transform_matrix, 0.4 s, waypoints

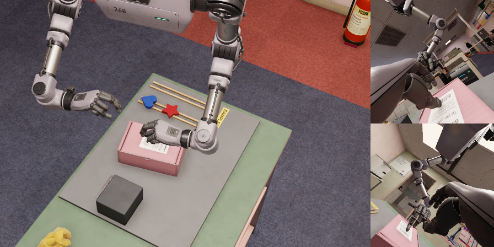R 108 -99 202, 2 84 -54, -10 54 84, 43, tips 15 18 124, 23 75 125, 5 75 125, -11 40 66, -27 38 59. L 111 25 123, -1 -72 -70, 1 69 -72, 29, tips 12 -17 126, 22 -61 125, 5 -61 125, -11 -40 66, -27 -37 59. Base. Camera 1208 355 1595, -62 -11 -77, -25 97 6
right matrix: -0.995 -0.096 0.017 0.108 -0.037 0.539 0.842 -0.099 -0.090 0.837 -0.540 0.202; gripper: 0.043; thumb: 0.015 0.018 0.124; index: 0.023 0.075 0.125; middle: 0.005 0.075 0.125; ring: -0.011 0.040 0.066; little: -0.027 0.038 0.059
left matrix: -1.000 0.012 -0.011 0.111 0.016 0.695 -0.719 0.025 -0.001 -0.719 -0.695 0.123; gripper: 0.029; thumb: 0.012 -0.017 0.126; index: 0.022 -0.061 0.125; middle: 0.005 -0.061 0.125; ring: -0.011 -0.040 0.066; little: -0.027 -0.037 0.059
base: 0.000 0.000 0.000

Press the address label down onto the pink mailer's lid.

right matrix: -0.995 -0.095 0.020 0.107 -0.034 0.535 0.844 -0.103 -0.091 0.840 -0.535 0.206; index: 0.023 0.075 0.126
left matrix: -1.000 0.012 -0.011 0.111 0.016 0.694 -0.720 0.015 -0.001 -0.720 -0.694 0.105; gripper: 0.016; thumb: 0.015 -0.031 0.125
